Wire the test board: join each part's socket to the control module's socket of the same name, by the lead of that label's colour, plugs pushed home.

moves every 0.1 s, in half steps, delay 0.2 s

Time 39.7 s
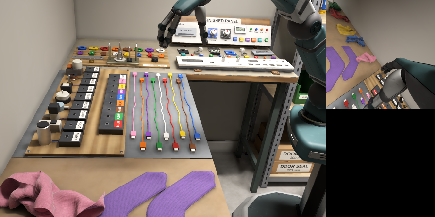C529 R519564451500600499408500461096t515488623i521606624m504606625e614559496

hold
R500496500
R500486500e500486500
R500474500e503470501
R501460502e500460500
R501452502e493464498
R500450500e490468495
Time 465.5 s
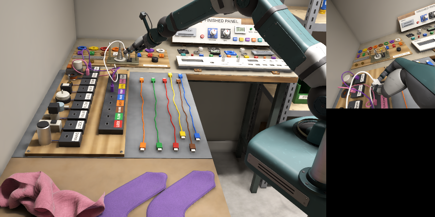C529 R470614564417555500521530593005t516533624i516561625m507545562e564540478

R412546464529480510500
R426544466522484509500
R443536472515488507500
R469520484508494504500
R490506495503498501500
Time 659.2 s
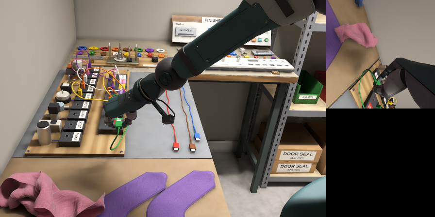C529 R477619432490587549402500481006t516533624i516562626m507545564e574517388

R501500502
Rt499505499
hold
hold
hold
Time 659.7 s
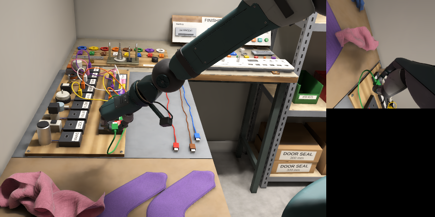C529 R476619430490587549402500480006t515533624i516562626m507545564e573517387

hold
hold
R505498524495510504500
R510498550490522508500
R514498580485532512500
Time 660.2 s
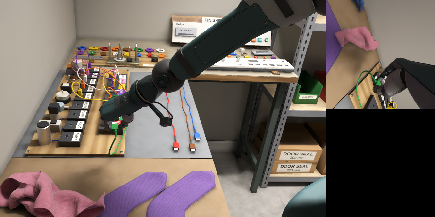C529 R476618431490587548402499483006t514532624i516562626m507545564e573517388

R520496601483542517500
R524496613480546520500t502506498i501493498
R526494616480546520500t502508498i501492498
R526496616480544522500t501509497i501490497m500500499
R526496616482542521500t501510497i502489496
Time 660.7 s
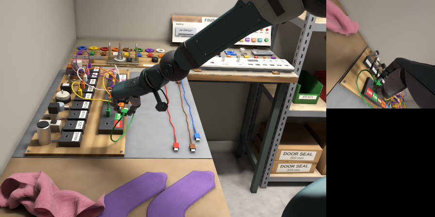C529 R481618454492593537403485517006t515533624i516561625m507545564e574519395

R526496616483542523500t501512497i502488496
R528496616484542525500t501513496i502487495
R528498616484540525500
R528496616484538525500
R528496616484538527500
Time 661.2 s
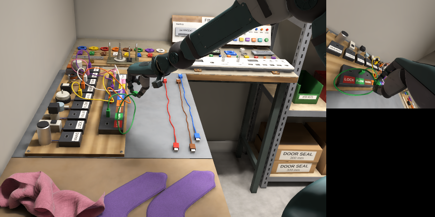C529 R486617483484596525422472556005t515533624i516560625m507545563e574524407

R525496610485538529500
R514496595484536531500
R498496575483534536500
R476496545481530541500
R458494520480526544500
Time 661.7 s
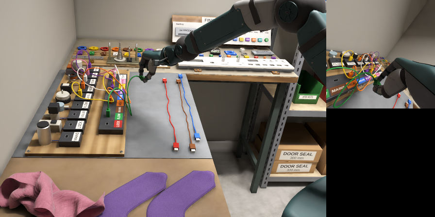C529 R490616511466592518455468583005t515533624i516561625m507545563e574534420

R446494503480522544500
R440494494478520544500
R436496489476518545500
R433502486473516544500
R423518477475512541500
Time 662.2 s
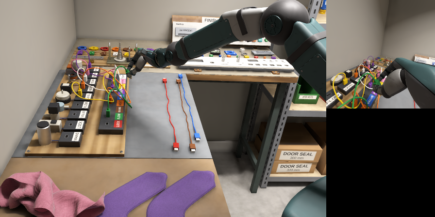C529 R474614514432573510490477597005t515533624i516561625m507545563e568543424

R414534470476508539500
R410548465479504531500
R413556466485500523500
R422564473492496514500
R432568482496494508500t503513496i502488496
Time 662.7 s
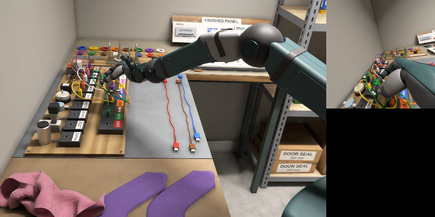C529 R453621507415552503500495600005t515533624i516561625m507545563e559555424

R446554492
R458536496501496502500
R470518500
R477510500
R480504499498498501500t500509497i501491497
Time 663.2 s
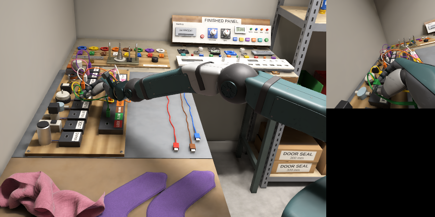C529 R437634503412547498496497600005t516533624i516561625m507545563e550583423

R487502499t500505499i501495499
R494502500501500502500
R498500501m500500501
Ri501493498
hold
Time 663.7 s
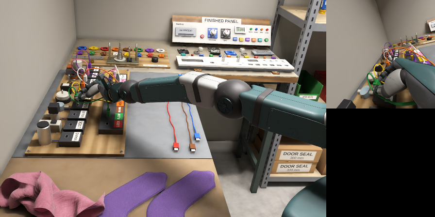C529 R434635503412547497496498600006t515532624i516561625m507545563e550590423

R500500500
R502504499
R502508499498500501500
R502506499
R500504500
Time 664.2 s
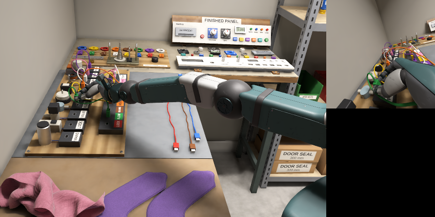C529 R434636503412547497496498600006t515532624i516561625m507545564e550590423

R500504500500500500500
hold
R501504502
hold
R502502499499500498500
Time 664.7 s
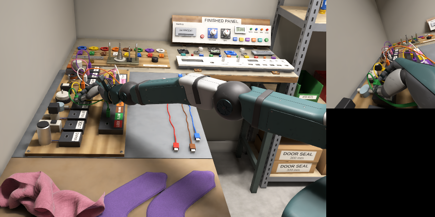C529 R434637503412547497496499600006t515532624i516561625m507545564e550591423

R502502499500500496500
hold
R503502501
R500504500500500500500
R500504500
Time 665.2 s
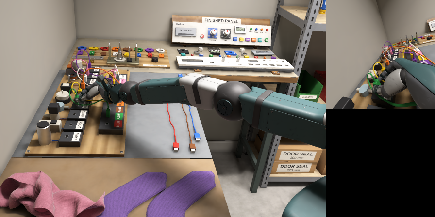C529 R434637503413548497495498600006t515532624i516561625m507545564e550591423

R500504500t500508498
Rt500509498i501492498
Rt500510497i501490497
Rt500512496i501488496m500500499
Rt501515495i502485495
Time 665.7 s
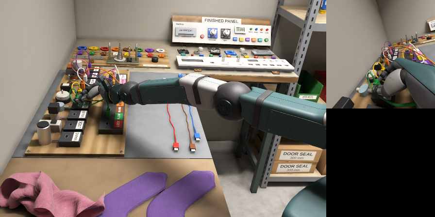C529 R434637503412548497495498600005t516533624i516561625m507545564e550591423

R500504500t501516494i503483494
R501506502t501516494
R502508499
R501508497t501516495
R499508498
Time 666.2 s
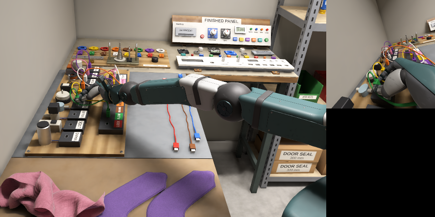C529 R435638503412548497496498600004t516534624i516561625m507545563e550592423

R500510500
R500512500
R499510498
R499510498
hold
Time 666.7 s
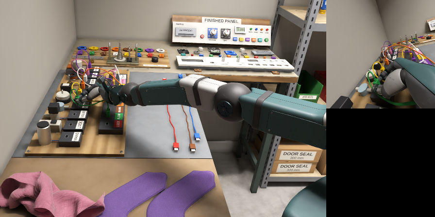C529 R435638503412548497496498600004t517534624i516561625m507545563e550592423

hold
R500504500
R500498500t499511496i501488496m500500502
Rt499501499i500498499m499500504
Rt499494500i500505500m499497508
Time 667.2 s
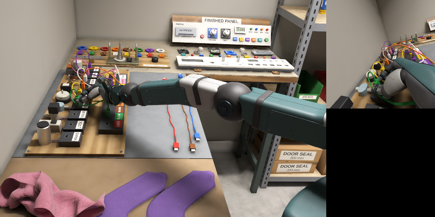C529 R435638503412548497496498600004t517534624i516561625m507545563e550592423

Rt499494500i499506500m499499509
R500498500t499494500i499506500m500500506
R500490500t500497500i500502500m500501503
R498480501m500500502
R496476501i500499500
